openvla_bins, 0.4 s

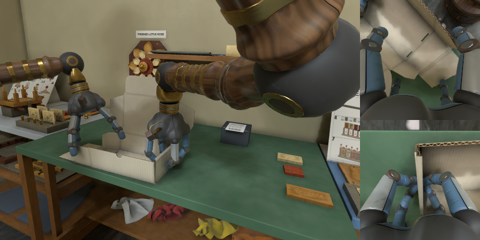R -40 141 721, -4 93 36, -36 -35 87, 11, tips 0 -16 170, 16 4 169, 5 15 170, -11 -5 169. L -296 73 803, 29 95 13, -40 24 -88, 195, tips 0 110 179, 110 0 179, 0 -110 179, -114 -1 178. Base. Camera 360, 4 -96 -27

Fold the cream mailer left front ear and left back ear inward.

128 128 129 128 129 128 0 128 128 128 128 128 128 128 128 128 128 128 128 128 128 126 128 126 127 254 128 128 128 128 128 128 128 128 128 131 129 129 128 128 128
